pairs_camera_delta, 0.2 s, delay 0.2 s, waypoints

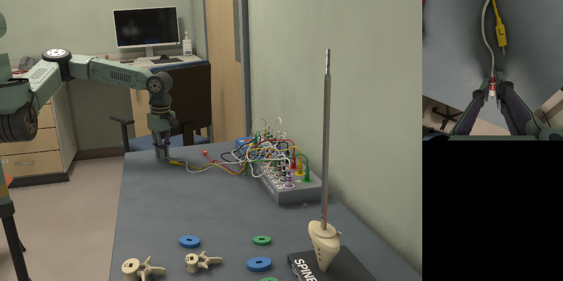R -167 44 1369, 1 94 34, -75 23 -62, 11. Base. Camera 1221, -6 -95 -30

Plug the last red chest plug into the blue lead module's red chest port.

position x=+0 y=-4 z=+1 rotation rx=-3.8 ry=+0.0 rz=-1.4 grip=-11 | base forward=+0 left=+0 turn_left=+0.0
